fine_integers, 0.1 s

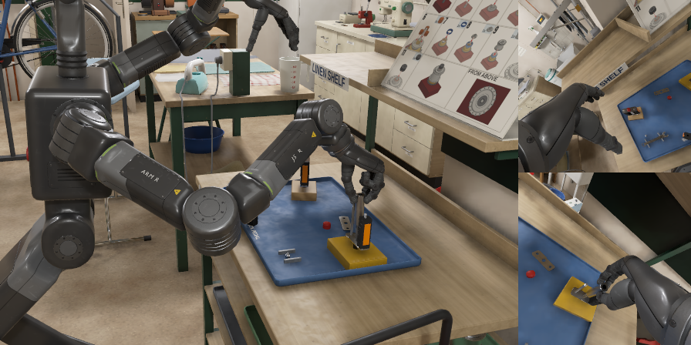R 593 -311 155, 4 2 -100, 100 2 4, 10, tips 14 33 124, 25 58 126, 6 58 125, -10 43 56, -22 42 51. L 498 47 425, 0 0 -100, -100 0 0, 96, tips 15 12 123, 21 -106 124, 4 -106 125, -13 -107 122, -28 -104 102. Base. Camera 82 -1329 638, 25 90 -36, 96 -27 1
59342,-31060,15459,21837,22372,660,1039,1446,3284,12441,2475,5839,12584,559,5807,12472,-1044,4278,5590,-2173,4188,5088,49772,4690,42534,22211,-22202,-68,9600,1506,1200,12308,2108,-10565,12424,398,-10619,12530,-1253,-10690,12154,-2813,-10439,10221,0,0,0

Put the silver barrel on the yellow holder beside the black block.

59378,-31042,12548,21831,22380,667,0,1695,5409,11669,2122,4441,12053,548,4947,12075,-1067,4312,5573,-2098,4170,5102,49779,4699,42531,22204,-22195,-56,9600,1506,1200,12308,2108,-10565,12424,398,-10619,12530,-1253,-10690,12154,-2813,-10439,10221,1,-2,2
